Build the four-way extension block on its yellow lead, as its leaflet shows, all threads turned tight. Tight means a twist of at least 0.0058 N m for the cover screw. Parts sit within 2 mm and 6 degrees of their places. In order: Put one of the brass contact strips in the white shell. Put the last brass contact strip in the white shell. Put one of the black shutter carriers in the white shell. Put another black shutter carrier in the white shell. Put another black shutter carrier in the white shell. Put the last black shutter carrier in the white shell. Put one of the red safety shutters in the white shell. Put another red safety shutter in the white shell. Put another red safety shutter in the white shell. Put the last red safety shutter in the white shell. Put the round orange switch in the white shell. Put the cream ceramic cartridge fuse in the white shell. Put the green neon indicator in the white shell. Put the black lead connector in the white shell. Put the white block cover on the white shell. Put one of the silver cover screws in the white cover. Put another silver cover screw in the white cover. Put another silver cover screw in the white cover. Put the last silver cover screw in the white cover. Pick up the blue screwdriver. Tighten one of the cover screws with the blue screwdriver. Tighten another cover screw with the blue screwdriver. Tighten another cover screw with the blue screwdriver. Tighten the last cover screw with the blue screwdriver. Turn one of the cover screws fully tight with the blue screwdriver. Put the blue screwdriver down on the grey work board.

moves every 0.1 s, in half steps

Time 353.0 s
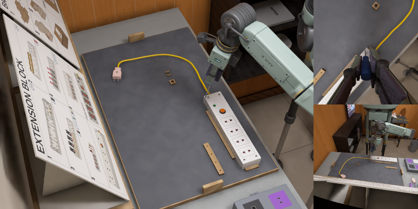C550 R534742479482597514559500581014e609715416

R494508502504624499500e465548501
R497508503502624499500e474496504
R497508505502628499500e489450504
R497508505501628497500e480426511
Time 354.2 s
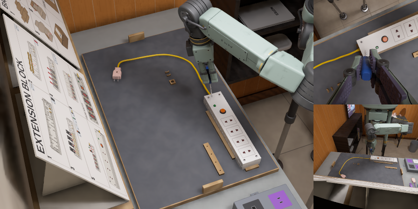C550 R533742481521598496484500401014e588695424

R504508501497622497500e476496510
R504508499497586497500e490490508
R501508497496540499500
R501508496
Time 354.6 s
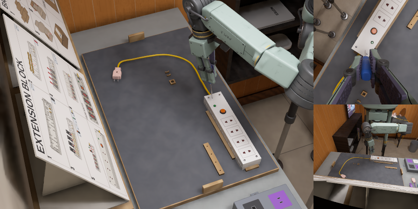C550 R533742482517597486438499421014e585694426

hold
R500506494
R501494496498498501500
R501480496498492501500
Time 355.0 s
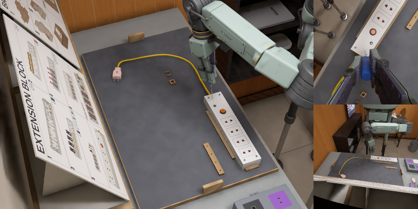C550 R533741481517597485439499420014e585694426

R500476500498460501500
R503484501500424500500e520464508
R503492501500398500500e534460506
R503496501502388499500e541462503
